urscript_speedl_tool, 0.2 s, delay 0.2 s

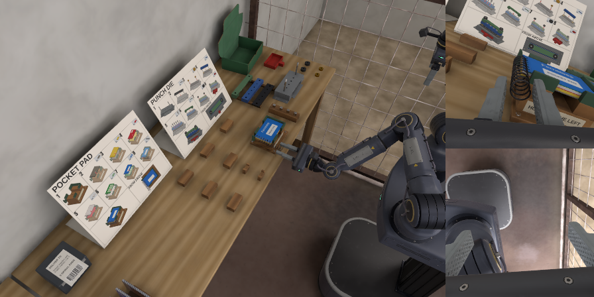R 792 844 1079, 0 100 0, 50 0 86, 110. L 245 1130 944, -87 0 50, 48 -31 82, 29. Base. Camera 1196, 0 77 64, 100 0 0

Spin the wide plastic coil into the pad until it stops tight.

speedl(in_tool([0.000, 0.000, 0.000, 0.00, 0.00, 0.00]), a=5) # right
rq_move(0) # right
speedl(in_tool([0.003, -0.004, 0.000, 0.01, -0.02, -2.05]), a=5) # left
rq_move(187) # left
set_base([0.000, 0.000, 0.00])
